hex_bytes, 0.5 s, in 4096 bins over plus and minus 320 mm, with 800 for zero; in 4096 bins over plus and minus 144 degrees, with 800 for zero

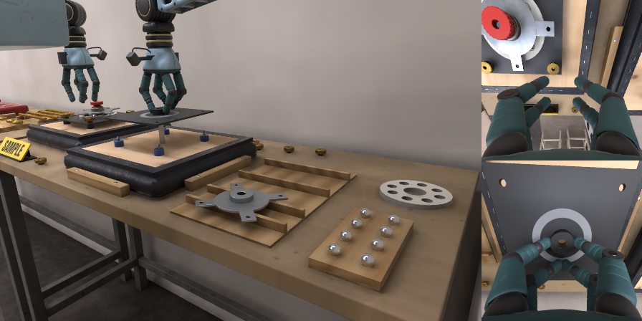R -185 117 830, -1 100 2, -83 -2 56, 29, tips 18 -22 130, 19 23 131, -19 5 126, -19 -5 126. L -455 106 1000, 0 100 0, 80 0 -60, 36, tips 18 26 131, 19 -26 131, -19 -26 131, -19 26 131. Base. Camera 255, -1 30 95, 100 3 0

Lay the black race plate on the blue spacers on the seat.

8047FB84B7FE8007F7DF9800800800800800800800800800800800800800800800800800800AE6800800800800800800800800800800800800800800800
